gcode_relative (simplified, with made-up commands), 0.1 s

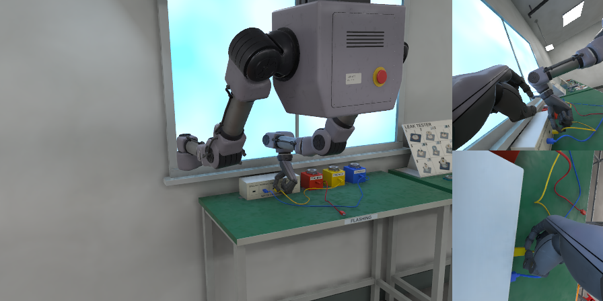R 527 -208 29, 21 56 -80, -64 -54 -54, 0, tips 13 39 108, 21 51 110, 5 44 70, -11 41 62, -27 39 55. L 547 -42 201, -13 -82 -55, -20 57 -80, 9, tips 15 -29 125, 22 -63 125, 5 -43 74, -11 -40 66, -27 -37 59. Base. Camera -751 758 555, 85 -48 -21, -50 -87 -4

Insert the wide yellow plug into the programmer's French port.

T1 G91 G1 X1.2 Y0.0 Z-0.2
